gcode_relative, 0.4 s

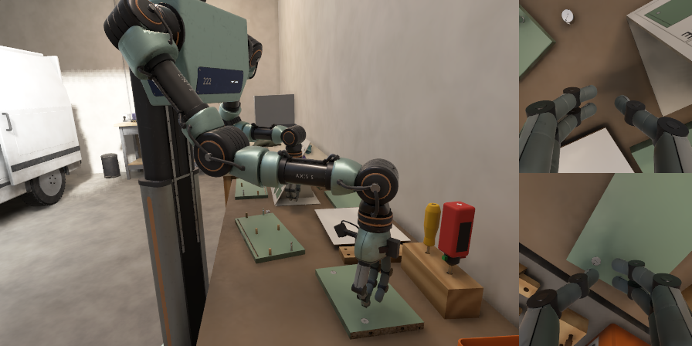R 567 -202 67, -1 0 -100, 33 94 0, 14, tips 0 -16 145, 12 15 147, -12 15 147. L 228 299 72, -2 7 -100, 2 100 6, 20, tips 0 19 145, 12 -18 147, -12 -18 147. Base. Camera 618 -749 458, -44 86 -25, 89 45 -4

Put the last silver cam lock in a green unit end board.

T1 G91 G1 X-0.3 Y-0.3 Z0.1 A0.0 B0.0 C0.0 S13.8
T2 G91 G1 X-67.7 Y-35.4 Z-10.5 A-3.1 B-0.7 C-4.0 S20.0
